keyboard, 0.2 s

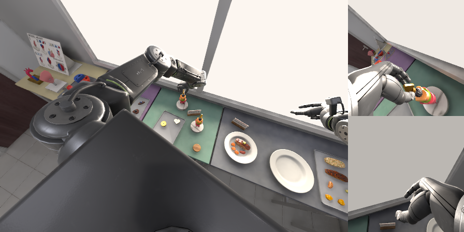R 485 399 243, -26 82 50, 88 0 47, 21, tips 13 16 104, 13 63 105, 5 37 63, -9 34 55, -18 32 50. L 63 638 535, 0 100 0, 82 0 -58, 21, tips 13 -22 105, 20 -56 105, 5 -56 105, -8 -34 55, -18 -33 50. Base. Head 37 62. Camera 819, 0 88 47, 100 0 0

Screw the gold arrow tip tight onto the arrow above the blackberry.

R> x1 L> q2 x10 thumb 0 -6 1 index 0 4 0 middle -1 5 0
